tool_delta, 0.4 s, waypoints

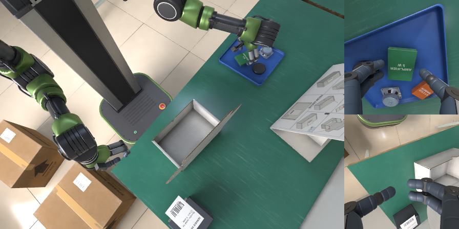R -260 719 92, 43 89 13, 70 -42 58, 20, tips 0 -19 129, 12 18 131, -12 18 130. L 256 808 559, 11 99 6, -42 0 91, 66, tips 0 42 145, 12 -40 146, -12 -41 146. Base. Camera 846, -10 94 32, 99 11 0

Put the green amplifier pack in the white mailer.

R500500500500500500501t500500500i500500500m500499500 L503500517500500500501t500500500i500500500m500500500 B500500500
